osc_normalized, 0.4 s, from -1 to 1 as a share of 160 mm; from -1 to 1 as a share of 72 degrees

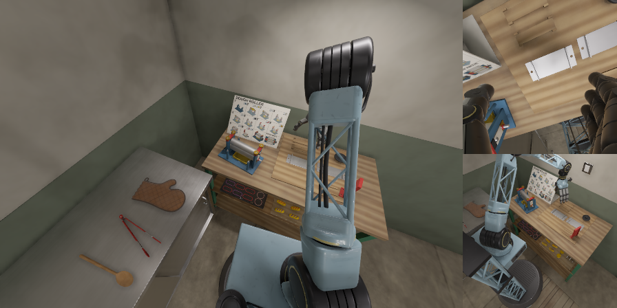R 784 -15 1109, 0 0 -100, -54 -84 0, 148, tips 0 -86 177, 30 84 179, 0 85 178, -30 85 179. Base. Head 17 52. Camera 12 248 1766, 59 17 -79, 29 -96 1

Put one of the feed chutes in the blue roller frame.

[-0.061, -0.178, -0.656, -0.001, 0.001, 0.251, -0.95, 0.000, -0.015, -0.012, 0.000, 0.011, -0.005, 0.000, 0.004, -0.008, 0.000, 0.005, -0.004, 0.000, 0.000, 0.000, 0.000, 0.000]
